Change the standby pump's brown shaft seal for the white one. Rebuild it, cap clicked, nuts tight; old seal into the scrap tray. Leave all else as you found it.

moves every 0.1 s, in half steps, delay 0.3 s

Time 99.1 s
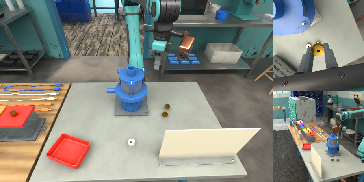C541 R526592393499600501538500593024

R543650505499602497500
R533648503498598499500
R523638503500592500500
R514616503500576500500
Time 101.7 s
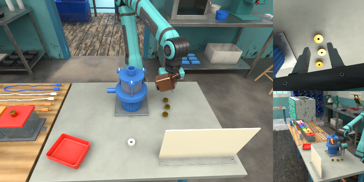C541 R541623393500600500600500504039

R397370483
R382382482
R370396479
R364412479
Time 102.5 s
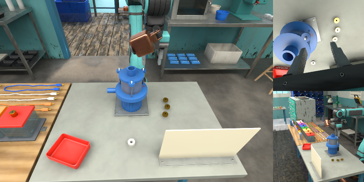C541 R514581388501600500600499504054

R461562495
R481574499
R491568501
R497556501
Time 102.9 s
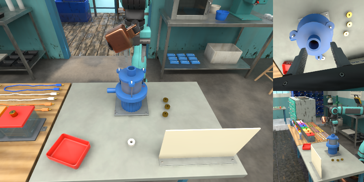C541 R498579385501600501600499504054

R499536502
hold
hold
hold
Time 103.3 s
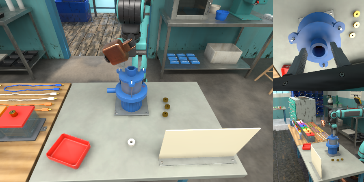C541 R495590385500600501600500504054

hold
R500498500498500499476
hold
hold
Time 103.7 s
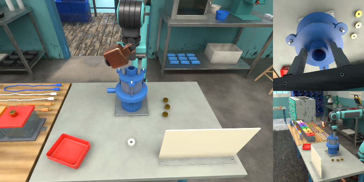C541 R495593385500600501600500504054

R499498502500500500500
R499496502
R499480502
R499462502
R499438502
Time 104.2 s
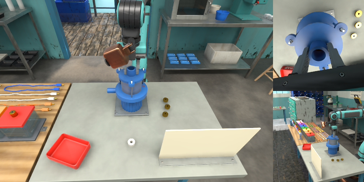C541 R495593385500600500600500504040

R494426500
R475430492
R451448482
R418472468
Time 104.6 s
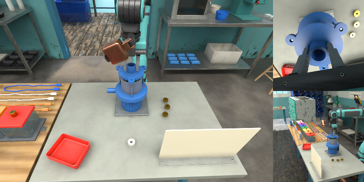C541 R495587385500600500600500504040

R389496459
R371518451
R364538451
R366558452
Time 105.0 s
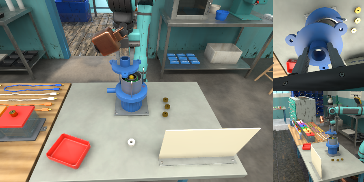C541 R487579382500600500600499504040

R371574456
R380590460
R392604462
R406616466
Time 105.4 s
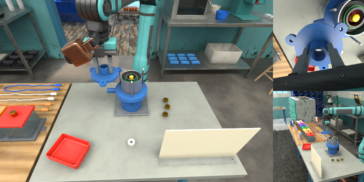C541 R467586374501600500600499504040

R419626471
R434636477
R449642483
R463640489
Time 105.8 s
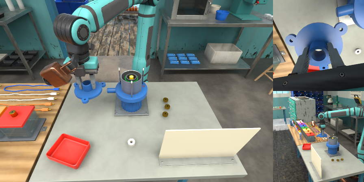C541 R450602367501600500600499504040

R476630495
R488606497
R496580498
R500556500
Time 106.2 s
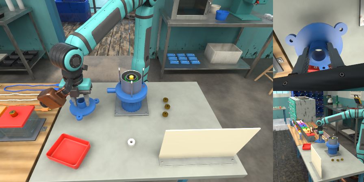C541 R441625364500600500600500504040

R501540503
R501522503
hold
hold
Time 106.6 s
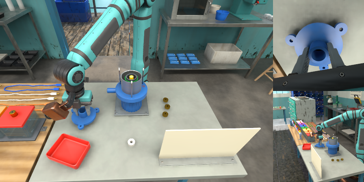C541 R440637364500600500600500504040

hold
R502498501
hold
R502500501500498500514
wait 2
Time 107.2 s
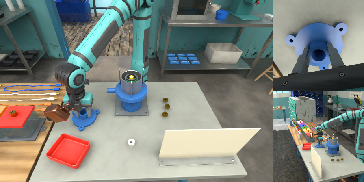C541 R440640364500600500600500504040

hold
R501488503
R501470503
R503444503
R506418502
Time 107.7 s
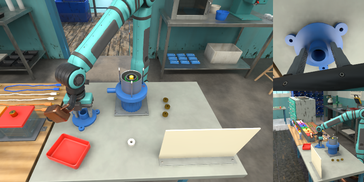C541 R440641364500600500600500505054

R515392506
R530368512
R550358520500502500540
R572356530500502500540
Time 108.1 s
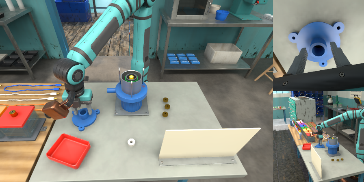C541 R440634364500600500600500505054

R591362535500500500540
R606372541500500500535
R617384546
R627396550
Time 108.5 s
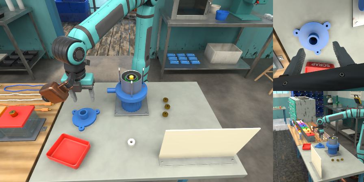C541 R446614366500600500600500504075

R636412554
R643426557
R639446557
R630470553
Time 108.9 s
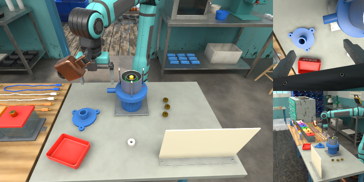C541 R464595372499600500600501504110

R605502543
R576536531
R546564519
R522580509
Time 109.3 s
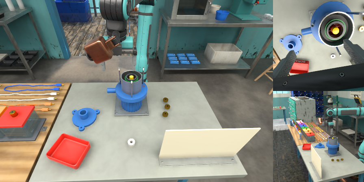C541 R485585381499600500600501504110

R509580504
R504568502
R502548501
hold
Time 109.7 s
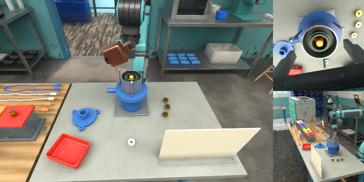C541 R495591385499600500600501504110

hold
R499502502
hold
hold
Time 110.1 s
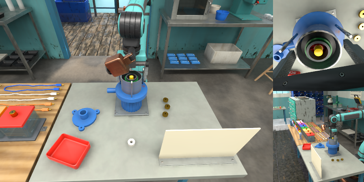C541 R496601385500600500600500504110

hold
R499498502500500500474
hold
hold
hold
